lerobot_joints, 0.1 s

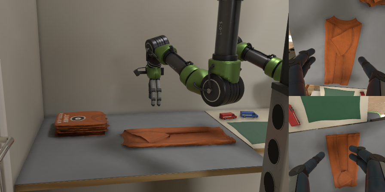R joints -39 17 92 -19 -77 -150, 515 92 989, -5 -1 -100, -99 -13 5, 61, tips 0 -39 146, 12 38 146, -12 38 146. L joints 35 -7 121 17 -79 155, 405 411 991, -3 -1 -100, 99 14 -3, 109, tips 0 64 145, 12 -62 147, -12 -63 147. Torso joints 748. Base. Camera -813 463 1307, 97 -1 -24, -1 -100 2
{"right_j1.pos": -39.1, "right_j2.pos": 17.1, "right_j3.pos": 91.6, "right_j4.pos": -19.0, "right_j5.pos": -76.6, "right_j6.pos": -149.6, "right_grip.pos": 48, "right_thumb_x.pos": 0.0, "right_thumb_y.pos": -39.5, "right_thumb_z.pos": 145.7, "right_index_x.pos": 11.5, "right_index_y.pos": 38.2, "right_index_z.pos": 146.2, "right_middle_x.pos": -11.5, "right_middle_y.pos": 38.1, "right_middle_z.pos": 146.4, "left_j1.pos": 34.8, "left_j2.pos": -7.5, "left_j3.pos": 121.5, "left_j4.pos": 16.6, "left_j5.pos": -79.4, "left_j6.pos": 155.3, "left_grip.pos": 87, "left_thumb_x.pos": 0.0, "left_thumb_y.pos": 63.9, "left_thumb_z.pos": 145.3, "left_index_x.pos": 11.5, "left_index_y.pos": -62.5, "left_index_z.pos": 146.7, "left_middle_x.pos": -11.5, "left_middle_y.pos": -62.5, "left_middle_z.pos": 146.9, "t1.pos": 747.5, "forward.pos": 0.0, "left.pos": 0.0, "turn_left.pos": 0.0}

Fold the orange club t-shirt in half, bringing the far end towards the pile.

{"right_j1.pos": -39.4, "right_j2.pos": 17.0, "right_j3.pos": 91.6, "right_j4.pos": -20.1, "right_j5.pos": -76.4, "right_j6.pos": -147.8, "right_grip.pos": 48, "right_thumb_x.pos": 0.0, "right_thumb_y.pos": -38.6, "right_thumb_z.pos": 145.0, "right_index_x.pos": 11.5, "right_index_y.pos": 38.6, "right_index_z.pos": 146.2, "right_middle_x.pos": -11.5, "right_middle_y.pos": 38.1, "right_middle_z.pos": 146.5, "left_j1.pos": 34.9, "left_j2.pos": -7.6, "left_j3.pos": 121.7, "left_j4.pos": 17.3, "left_j5.pos": -79.4, "left_j6.pos": 154.8, "left_grip.pos": 87, "left_thumb_x.pos": 0.0, "left_thumb_y.pos": 64.0, "left_thumb_z.pos": 145.9, "left_index_x.pos": 11.5, "left_index_y.pos": -62.9, "left_index_z.pos": 146.6, "left_middle_x.pos": -11.5, "left_middle_y.pos": -62.5, "left_middle_z.pos": 146.8, "t1.pos": 747.3, "forward.pos": -0.1, "left.pos": 0.0, "turn_left.pos": 0.0}
